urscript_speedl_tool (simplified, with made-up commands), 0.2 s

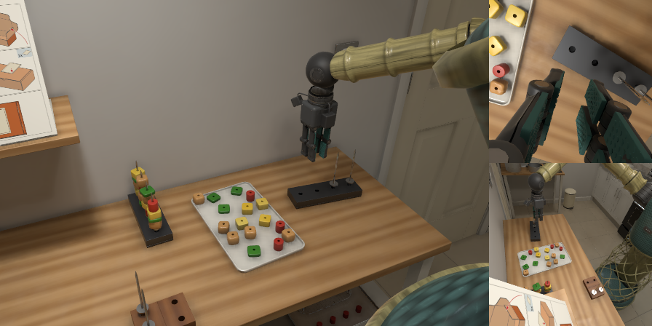R 195 619 997, 0 100 1, 86 0 50, 26. Base. Camera 814, 0 55 83, 100 -1 0

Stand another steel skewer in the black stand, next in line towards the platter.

speedl(in_tool([-0.053, -0.242, -0.002, 0.00, 0.00, 0.00]), a=5)
rq_move(196)
set_base([0.000, 0.000, 0.00])
